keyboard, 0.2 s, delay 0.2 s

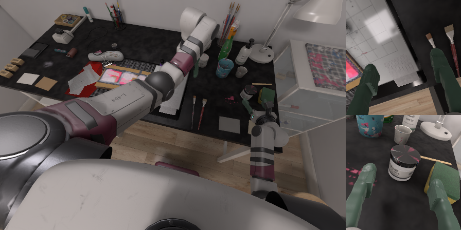R 403 557 340, 8 33 94, 100 0 -8, 79. L 62 457 452, 0 100 0, 91 0 -42, 78. Camera 622, 0 90 44, 100 0 0

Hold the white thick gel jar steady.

R> f7 w18 i1
